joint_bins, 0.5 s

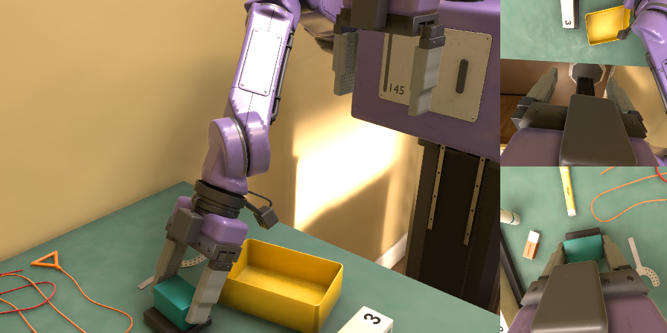R joints 118 -15 24 64 -37 -39 65, 673 3 37, 50 1 -87, 3 -100 0, 68. L joints 152 27 50 96 -6 -103 79, 459 126 294, 0 0 -100, 0 -100 0, 94. Torso joints 663. Camera 955 462 463, -60 -68 -41, -75 66 0

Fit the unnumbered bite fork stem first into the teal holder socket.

132 164 144 155 108 152 67 157 128 128 128 128 128 128 128 255 128
